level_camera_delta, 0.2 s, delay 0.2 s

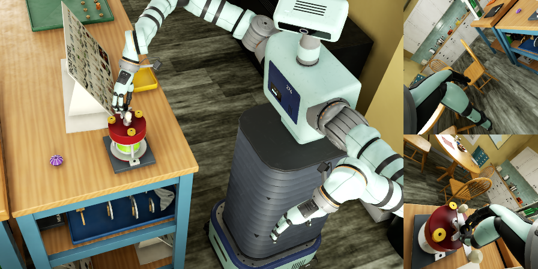R -167 997 1047, 0 100 1, -47 1 -88, 23, tips 14 23 104, 21 59 105, 5 59 105. L 289 939 583, 0 100 0, 91 0 40, 81, tips 13 10 103, 18 -89 104, 3 -90 105. Base. Camera 1188, 6 73 68, 100 -8 0

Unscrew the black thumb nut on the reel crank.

R500500497500607501501t500500500i500500500m500499500 L499501499 B500500500
